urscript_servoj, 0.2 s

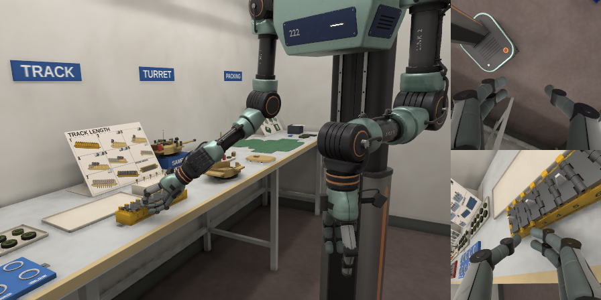R joints -8 6 70 -52 -32 -134, 462 -397 55, 60 -48 -63, -76 -10 -65, 14, tips 0 -16 146, 12 15 146, -12 15 146. L joints -13 -1 101 -1 -91 -131, 333 238 102, -4 0 -100, 65 76 -2, 62, tips 0 40 146, 12 -39 147, -12 -39 147. Torso joints 945. Base. Camera 861 568 441, -59 -78 -20, -80 61 -3
servoj([-0.1406, 0.1078, 1.2298, -0.9048, -0.5631, -2.3344]) # right
rq_move(227) # right
set_thumb([0.000, -0.016, 0.146]) # right
set_index([0.012, 0.015, 0.146]) # right
set_middle([-0.012, 0.015, 0.146]) # right
servoj([-0.2259, -0.0127, 1.7699, -0.0171, -1.5839, -2.2803]) # left
rq_move(131) # left
set_thumb([0.000, 0.040, 0.146]) # left
set_index([0.012, -0.039, 0.147]) # left
set_middle([-0.012, -0.039, 0.147]) # left
set_torso([0.945])
set_base([0.000, 0.000, 0.0000])

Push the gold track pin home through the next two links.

servoj([-0.1308, 0.1207, 1.2162, -0.9120, -0.5554, -2.3282]) # right
rq_move(228) # right
set_thumb([0.000, -0.016, 0.145]) # right
set_index([0.012, 0.015, 0.147]) # right
servoj([-0.2249, -0.0174, 1.7694, -0.0229, -1.5848, -2.2812]) # left
set_index([0.012, -0.038, 0.147]) # left
set_middle([-0.012, -0.038, 0.147]) # left
set_base([0.000, 0.000, -0.0005])
